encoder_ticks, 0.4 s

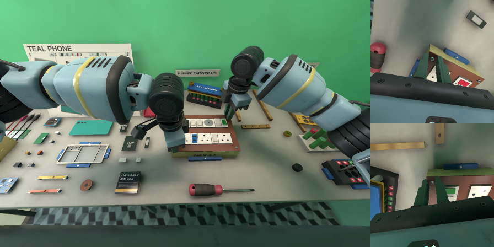R joints 104 30 -68 87 75 -103 131, 572 -172 66, 1 0 -100, -98 -21 -1, 16. L joints 126 21 -98 111 93 -83 -164, 426 38 66, 0 0 -100, 96 29 0, 18. Torso joints 370. Base. Head 0 50. Camera 204 0 447, 64 0 -77, 0 -100 0
3236,2389,1273,3036,2906,879,3533,16,3483,2283,931,3306,3111,1108,184,18,370,0,0,2048,2049,2618

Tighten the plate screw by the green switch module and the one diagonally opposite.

3265,2395,1240,3037,2932,893,3112,16,3499,2282,924,3304,3126,1114,603,16,370,0,0,2048,2050,2617
